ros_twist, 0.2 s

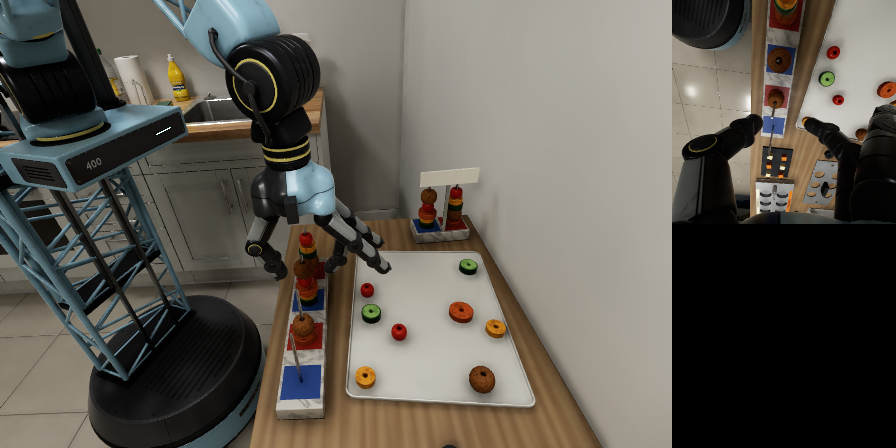R 705 -147 190, 0 0 -100, 90 43 0, 56, tips 0 -41 176, 30 119 162, 0 39 178, -30 118 163. Camera 922 -511 546, -33 76 -56, 93 35 -7

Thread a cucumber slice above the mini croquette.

twist: {linear: {x: 0.114, y: 0.123, z: 0.000}, angular: {x: 0.02, y: 0.01, z: 0.73}}
gripper: {position: 0.056}
thumb: {thumb_x: 0.000, thumb_y: 0.000, thumb_z: 0.000}
index: {index_x: 0.000, index_y: 0.006, index_z: 0.000}
middle: {middle_x: 0.000, middle_y: 0.000, middle_z: 0.000}
ring: {ring_x: 0.000, ring_y: 0.004, ring_z: -0.001}
